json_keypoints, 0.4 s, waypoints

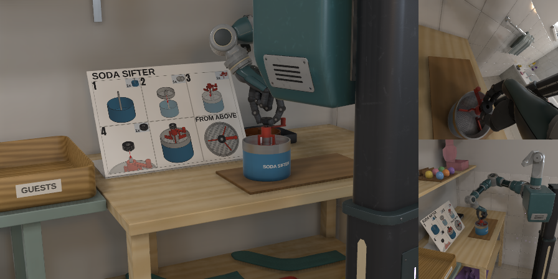R 426 -203 154, 0 0 -100, -89 -46 0, 20, tips 15 30 124, 23 66 125, 6 65 124, -10 43 56, -22 41 51. Base. Camera -696 827 466, 77 -59 -23, -61 -79 -3
{"arm": {"points": [426.4, -203.5, 273.8, 444.2, -194.1, 153.8, 408.4, -212.4, 153.8], "thumb": [15.4, 29.9, 123.9], "index": [23.5, 65.6, 124.5], "middle": [5.6, 64.7, 124.4], "ring": [-10.4, 42.9, 55.9], "little": [-21.9, 41.4, 51.2]}, "base": [0.0, 0.0, 0.000]}

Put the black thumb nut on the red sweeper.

{"arm": {"points": [425.7, -205.9, 271.3, 438.0, -210.6, 151.3, 414.6, -199.6, 151.2], "thumb": [16.9, 46.7, 119.1], "index": [22.4, 58.8, 122.7], "middle": [5.5, 56.2, 121.5], "ring": [-10.7, 43.1, 55.8], "little": [-21.2, 40.6, 51.4]}}
